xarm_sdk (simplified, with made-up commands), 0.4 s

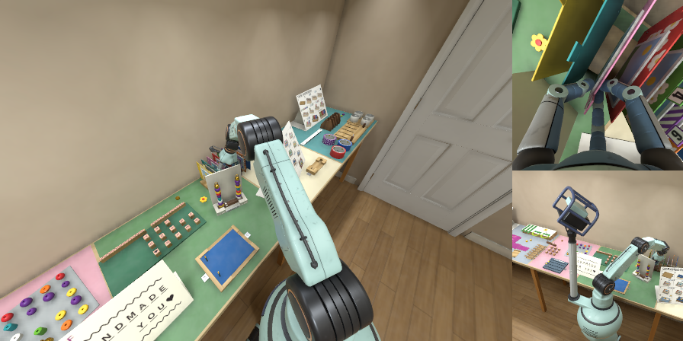R 632 -236 110, 26 17 -95, 7 -98 -16, 6, tips 0 -14 147, 8 5 147, -7 5 148. Base. Camera 28 149 741, 51 -54 -67, -73 -69 0
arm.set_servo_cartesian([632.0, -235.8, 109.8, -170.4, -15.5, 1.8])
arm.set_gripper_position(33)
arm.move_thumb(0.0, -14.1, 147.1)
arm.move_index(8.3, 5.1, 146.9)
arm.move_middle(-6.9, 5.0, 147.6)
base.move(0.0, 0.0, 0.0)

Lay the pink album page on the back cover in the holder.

arm.set_servo_cartesian([632.0, -235.8, 111.8, -170.4, -15.5, 1.8])
arm.set_gripper_position(0)
arm.move_thumb(0.0, -11.2, 146.2)
arm.move_index(5.4, 3.4, 145.6)
arm.move_middle(-2.3, 1.5, 145.1)
base.move(-0.2, 0.0, 0.0)
